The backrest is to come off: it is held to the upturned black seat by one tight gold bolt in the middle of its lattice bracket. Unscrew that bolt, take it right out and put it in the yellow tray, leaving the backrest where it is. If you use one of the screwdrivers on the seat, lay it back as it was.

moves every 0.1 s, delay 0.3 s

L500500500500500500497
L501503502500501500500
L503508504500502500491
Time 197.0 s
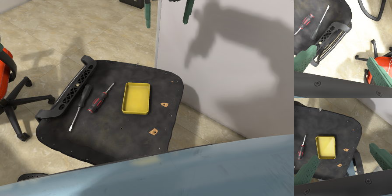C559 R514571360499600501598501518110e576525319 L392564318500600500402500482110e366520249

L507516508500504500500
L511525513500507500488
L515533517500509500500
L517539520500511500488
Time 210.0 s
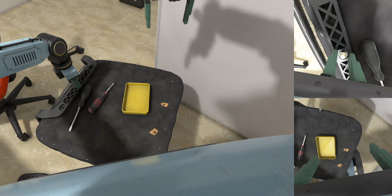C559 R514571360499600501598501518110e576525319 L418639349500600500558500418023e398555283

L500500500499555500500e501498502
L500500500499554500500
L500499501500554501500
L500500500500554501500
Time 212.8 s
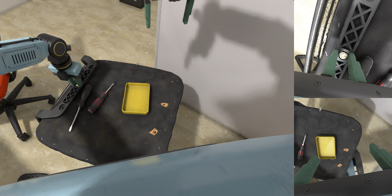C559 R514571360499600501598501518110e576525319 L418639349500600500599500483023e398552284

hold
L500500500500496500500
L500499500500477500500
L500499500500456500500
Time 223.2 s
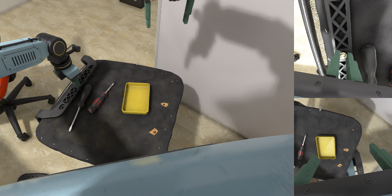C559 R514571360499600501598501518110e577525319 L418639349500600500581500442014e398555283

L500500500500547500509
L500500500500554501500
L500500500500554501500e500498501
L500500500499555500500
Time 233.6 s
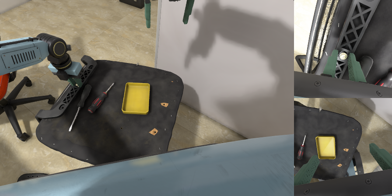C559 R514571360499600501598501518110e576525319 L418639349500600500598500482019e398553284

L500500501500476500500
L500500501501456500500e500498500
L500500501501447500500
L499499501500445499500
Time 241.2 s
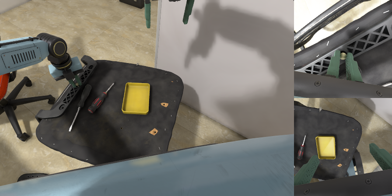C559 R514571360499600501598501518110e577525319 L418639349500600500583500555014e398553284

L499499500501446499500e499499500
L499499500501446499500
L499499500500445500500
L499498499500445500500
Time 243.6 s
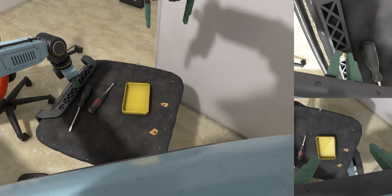C559 R514571360499600501598500518110e577525319 L418638349500600500576500435014e398554283

L500497500500524500510
L500497500500547500509
L500498500500554501500e500496501
L501501499500554501500
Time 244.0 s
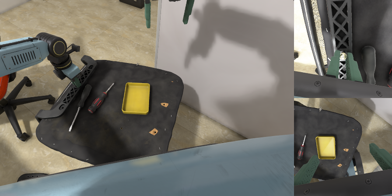C559 R514571360499600501598500518110e577525319 L418638349500600500582500442014e398554283

L501501500499554501500
L500501499499555501500
L500500500499555500500e500498501
L499501500500554500500
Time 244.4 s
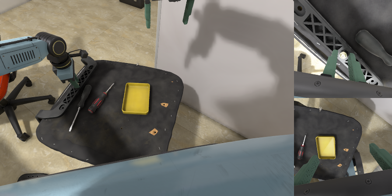C559 R514571360499600501598501518110e576525319 L418638349500600501519501402023e397554283

L500500500500554500500
L500501499499554501500e501499500
L500501500499555501500
L501500501500555500500
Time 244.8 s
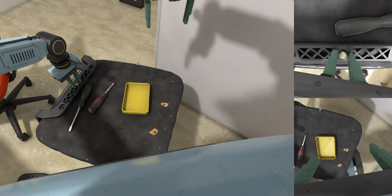C559 R514571360499600501598500518110e576525319 L418637349500600500440500420023e398553284

L500500500500554500500e500498501
L499500500500554501500
L500500500500554501500
L500501499499555501500
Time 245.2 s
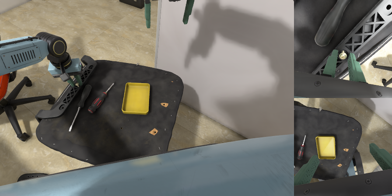C559 R514571360499600501598501518110e576525319 L418638349500600500400500491023e398554284

L500501500499555501500e501498501
L501500500500554500500
L500500500500554500500
L499500500499554501500
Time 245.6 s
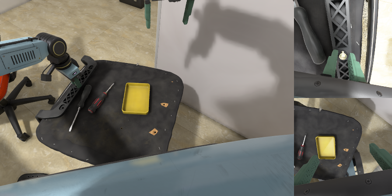C559 R514571360499600501598500518110e577525319 L418638349500600500427500568023e398553284

L500500500499555501500e502498502
L500500500500555500500
L500500500500554500500
L500501500500554501500e501499501
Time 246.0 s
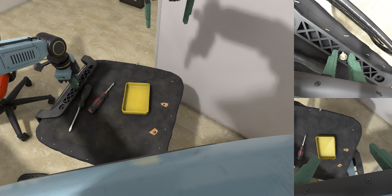C559 R514571360499600501598500518110e577525319 L418638349500600500501500600023e398553284

L500501500500554501500
L499500501500554500500
L499500500499555500500
L500500500500551501500e500498501
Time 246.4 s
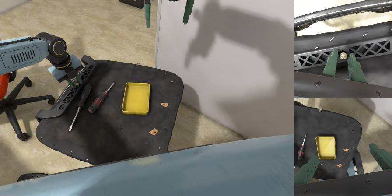C559 R514571360499600501598501518110e577525319 L418639349500600500575500566023e398553284

L501500500500531500500
L500500500500511500500
hold
L500500500500499500477
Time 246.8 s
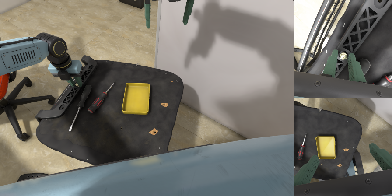C559 R514571360499600501598501518110e577525319 L418639349500600500600500491023e398553284

L500500500500499500500
hold
hold
L500500500500496500500
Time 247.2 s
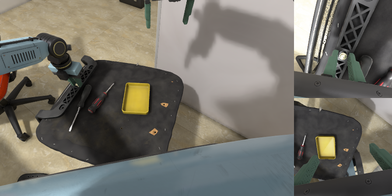C559 R514571360499600501598501518110e576525319 L418639349500600500598500482015e398553284

L500500500500477500500
L500500500500456500500
L500500500500447499500e500498501
L500499500501446499500
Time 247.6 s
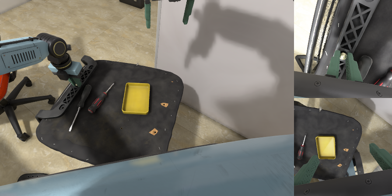C559 R514571360499600501598501518110e577525319 L418639349500600500599500484014e398553284

L499499500501446500500
L499499500500446499500
L499499500500446499500e500499500
L499499500501445500500
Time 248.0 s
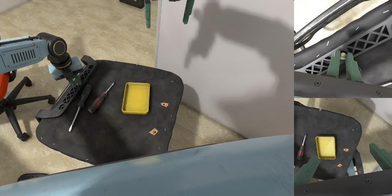C559 R514571360499600501598501518110e576525319 L418638349500600500583500555014e398552284

L499499500501445500500
L499499500501446499500
L499499500501446500500e499498500
L499498499500445500500
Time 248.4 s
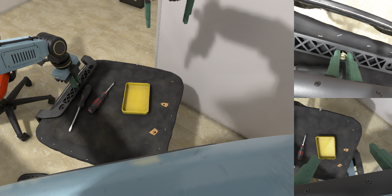C559 R514571360499600501598501518110e576525319 L418638349500600500515500599014e398552284

L499498499500445500500
L499498499500446500500
L499498499501446500500e499498501
L500498499501445500500
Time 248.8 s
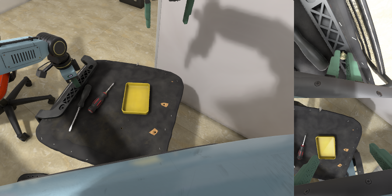C559 R514571360499600501598501518110e576525319 L418638349500600500437500578014e398553284

L500498499500445499500
L500498499500446499500e499499500
L500498499500446500500
L500497499500446499500
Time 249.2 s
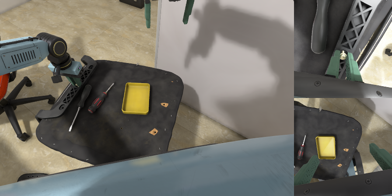C559 R514571360499600501598501518110e576525319 L418638349500600500400500505014e398553284

L500497499501445499500e498499500
L500497499501445499500
L500497499500446499500
L500497499500446499500e499498500
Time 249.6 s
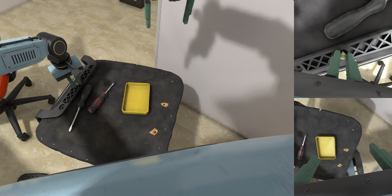C559 R514571360499600501598501518110e577525319 L418638349500600500429500430014e398554284

L501497500500446500500
L501497500500446500500
L501497500501445499500
L500496500501449499500e497498499
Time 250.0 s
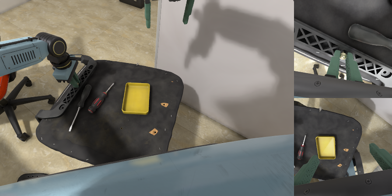C559 R514571360499600501598501518110e577525319 L418638349500600500505500400014e398554283

L500496500501469500500
hold
L500497500500498500500
hold
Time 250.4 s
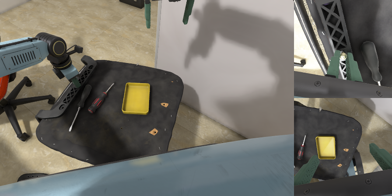C559 R514571360499600501598500518110e577525319 L418638349500600500576500435014e398554283

hold
L500497500500524500510
L500497500500547501509
L500498499500554501500e499498501
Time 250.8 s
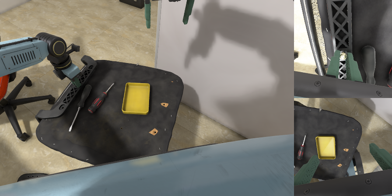C559 R514571360499600501598501518110e577525319 L418638349500600500582500443014e398554283

L500501499499554500500
L500501500499554500500
L501501500500555501500e501498502
L500501500500555501500
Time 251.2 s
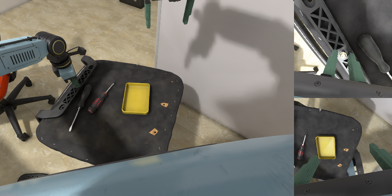C559 R514571360499600501598501518110e576525319 L418637349500600500539500408023e397554283

L500500500500554500500
L500501499499554500500
L500501500499555501500e502498501
L500500500500555501500
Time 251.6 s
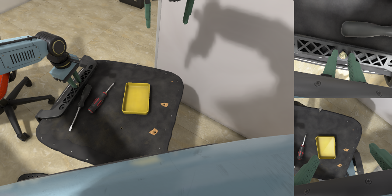C559 R514571360499600501598501518110e576525319 L418637349500600500458500409023e398553284

L500500500500554500500
L500501500499554500500e501499501
L500501500500554501500
L500500500500554501500
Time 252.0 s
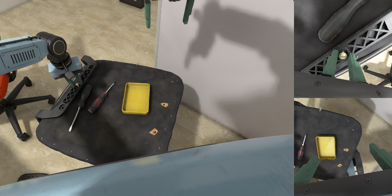C559 R514571360499600501598501518110e576525319 L418638349500600500404500471023e398553284

L500500500499555501500e502498501
L501500500499555500500
L500500500500554500500
L498501500500554501500
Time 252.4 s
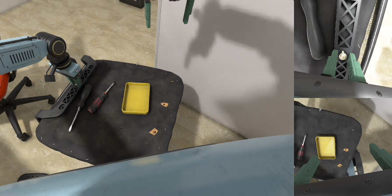C559 R514571360499600501598501518110e576525319 L418638349500600500414500551023e397553284

L500500500500555501500e500497501
L501500500500555500500
L500500500500554500500
L499501500499554501500
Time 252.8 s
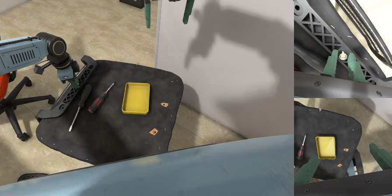C559 R514571360499600501598500518110e577525319 L418638349500600500480500598023e398553284

L500500500499554501500e502498502
L500500500500554500500
L499500500500555500500
L500501500500555501500e501499501
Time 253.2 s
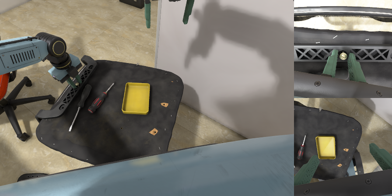C559 R514571360499600501598500518110e577525319 L418638349500600500560500580023e398553284

L501500501500550501500
L500499501500531500500
hold
hold
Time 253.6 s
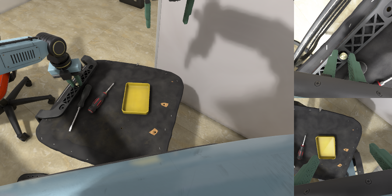C559 R514571360499600501598501518110e577525319 L418639349500600500600500510023e398552284

L500500500500500500477
hold
hold
hold
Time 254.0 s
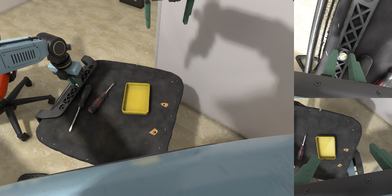C559 R514571360499600501598501518110e577525319 L418638349500600500598500482023e398552284

L500500500500496500500
L500500500500477500500
L500500500500456500500
L500500500500447500500e500498500
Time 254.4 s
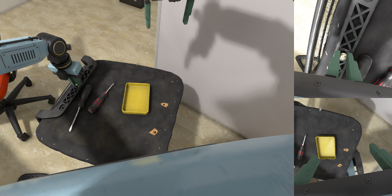C559 R514571360499600501598501518110e576525319 L418638349500600500598500482014e398553284

L500500500501446499500
L500500500501446499500
L500500500500446499500e500499499
L500499500500446500500
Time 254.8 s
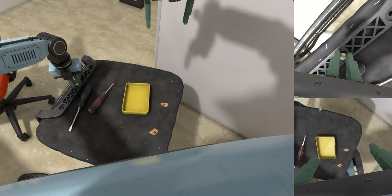C559 R514571360499600501598500518110e577525319 L418638349500600500593500537014e398552284

L500499500500445500500
L500499500501445499500
L500499500501446499500e498498499
L500499500501446499500
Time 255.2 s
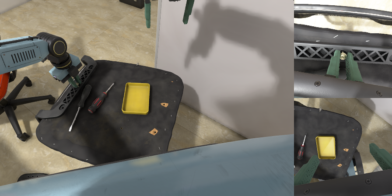C559 R514571360499600501598501518110e576525319 L418638349500600500536500593014e398552284

L500499500501445500500
L500499500500445500500e500499500
L500498500500446499500
L500498500501446500500
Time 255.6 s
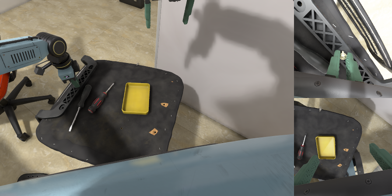C559 R514571360499600501598501518110e576525319 L418638349500600500455500589014e398553284

L500498499501446500500e498499499
L500498500501445499500
L500498499500445499500
L500498499500446499500e500499502
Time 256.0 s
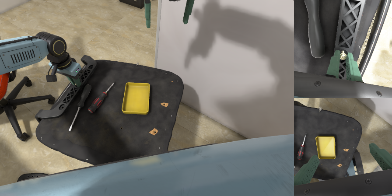C559 R514571360499600501598500518110e577525319 L418638349500600500403500526014e398553284

L500498500500446500500
L500498500500446500500
L500497500501445499500
L500497500501445499500e497497499
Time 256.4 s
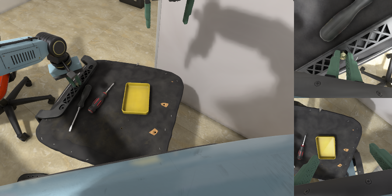C559 R514571360499600501598500518110e577525319 L418638349500600500416500446014e398553284

L500497500501446499500
L500497500501446500500
L500497500501445500500
L500497500501445500500e499497500
